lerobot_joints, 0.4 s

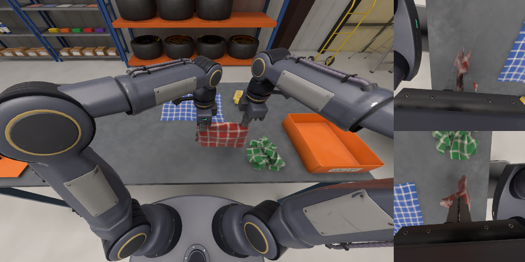R joints -23 6 -3 95 -19 86 -69, 383 -183 1077, 0 0 -100, -100 -2 0, 2. L joints -44 27 0 86 -15 82 -41, 379 -21 1057, 0 0 -100, 100 2 0, 8. Torso joints 452. Base. Head 0 52. Camera 48 2 1459, 61 0 -79, 0 -100 0
{"right_j1.pos": -23.2, "right_j2.pos": 6.1, "right_j3.pos": -3.5, "right_j4.pos": 95.5, "right_j5.pos": -18.5, "right_j6.pos": 85.5, "right_j7.pos": -68.9, "right_grip.pos": 2, "left_j1.pos": -43.5, "left_j2.pos": 26.6, "left_j3.pos": 0.4, "left_j4.pos": 85.6, "left_j5.pos": -14.5, "left_j6.pos": 82.2, "left_j7.pos": -41.1, "left_grip.pos": 8, "t1.pos": 452.4, "forward.pos": 0.0, "left.pos": 0.0, "turn_left.pos": 0.0, "pan.pos": 0.0, "tilt.pos": 52.1}

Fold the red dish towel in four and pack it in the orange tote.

{"right_j1.pos": -23.2, "right_j2.pos": 6.1, "right_j3.pos": -3.5, "right_j4.pos": 95.5, "right_j5.pos": -18.5, "right_j6.pos": 85.5, "right_j7.pos": -69.0, "right_grip.pos": 0, "left_j1.pos": -43.6, "left_j2.pos": 26.7, "left_j3.pos": 0.4, "left_j4.pos": 85.6, "left_j5.pos": -14.6, "left_j6.pos": 82.2, "left_j7.pos": -41.1, "left_grip.pos": 5, "t1.pos": 452.4, "forward.pos": 2.9, "left.pos": -90.4, "turn_left.pos": 0.3, "pan.pos": 0.0, "tilt.pos": 52.1}
